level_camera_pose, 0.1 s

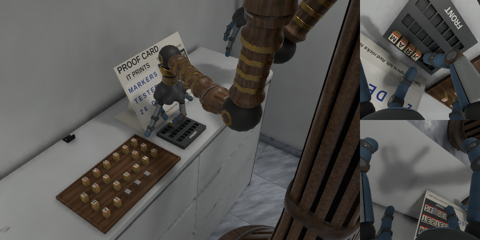R 297 705 1438, 0 100 0, -74 0 -67, 195, tips 0 -110 179, 109 0 179, 0 109 179, -109 0 179. L -33 869 1107, -1 100 0, 81 1 -59, 25, tips 0 22 179, 146 0 158, 0 -22 179, -142 0 161. Camera 1826, 0 62 78, 100 -1 0
R574676610500600500426500433195t500500500i500500500m500500500r500500500 L492717527499600500581501441025t500500500i500500500m500500500r500500500

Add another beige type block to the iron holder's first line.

L485716517500600500581500441025i499500501m500499500r496500496
